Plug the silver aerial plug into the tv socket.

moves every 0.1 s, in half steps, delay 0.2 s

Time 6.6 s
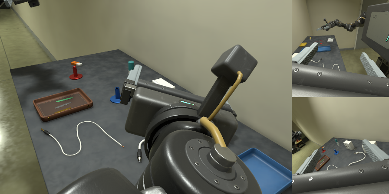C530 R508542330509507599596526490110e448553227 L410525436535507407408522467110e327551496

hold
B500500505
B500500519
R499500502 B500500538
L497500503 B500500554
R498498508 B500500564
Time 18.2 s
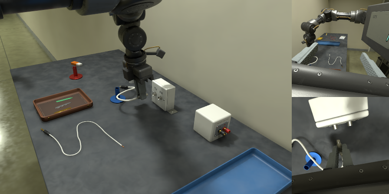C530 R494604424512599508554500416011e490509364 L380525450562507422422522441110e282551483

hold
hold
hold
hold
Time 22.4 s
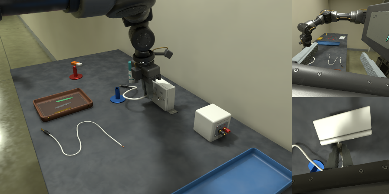C530 R500605428511599507552500415011e487512368 L379524450562507422422522441110e282551483

hold
hold
hold
hold
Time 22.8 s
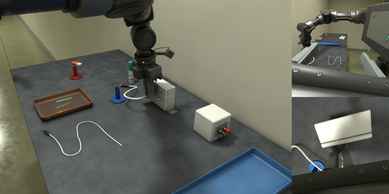C530 R501605429510599506552500415011e487512369 L379524450562507422422522441110e282551483

hold
hold
R507500504
R502500501
R498500499
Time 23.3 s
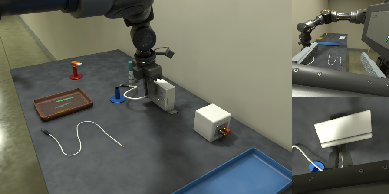C530 R501605429511599507552500415011e487512369 L379524450562507422422522441110e282551483

R495500496
hold
hold
hold
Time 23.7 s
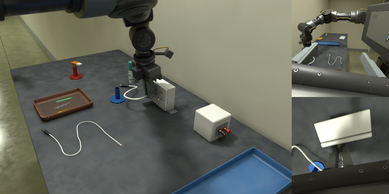C530 R501605429513599508552500415011e488511367 L380525451562507422422522441110e282551483

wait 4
R498498499500500500500
hold
hold
hold
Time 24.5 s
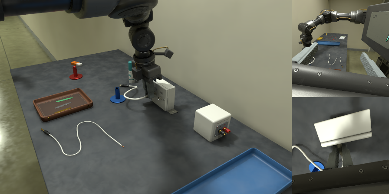C530 R501605429513599508552500415011e488512367 L380525451562507422422522441110e282551483

R500500500
hold
hold
hold
R500500500500500500515
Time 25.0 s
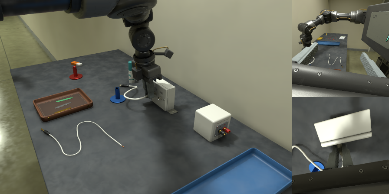C530 R501605429513599508552500415011e488512367 L380525450562507422422522441110e282551483

hold
hold
hold
R497496497500500500510
R490484493
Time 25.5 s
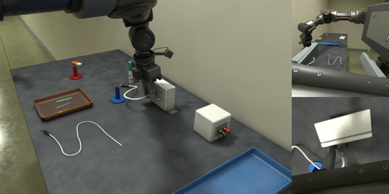C530 R501605429513599508552500415026e488512367 L380525450562507422422522441110e282551483

R480466488499500502514
R472444482
R465426478
R461414477
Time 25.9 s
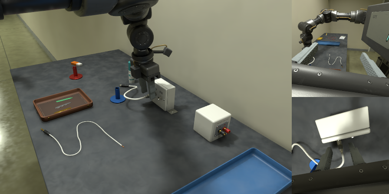C530 R499602428512599508552500415050e489509366 L380525451562507422422522441110e282551483

R461414475e500422479
R467426478
R474444482
R484470489
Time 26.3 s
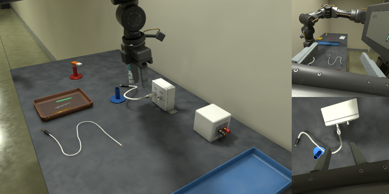C530 R492587424512599508552501415050e491499361 L380525450562507422422522441110e282551483

hold
hold
hold
hold
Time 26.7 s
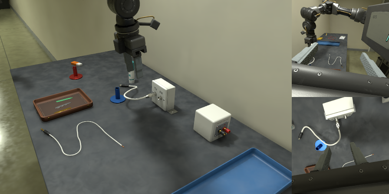C530 R489580421512599508552501415050e490492359 L380525450562507422422522441110e282551483

hold
hold
hold
hold
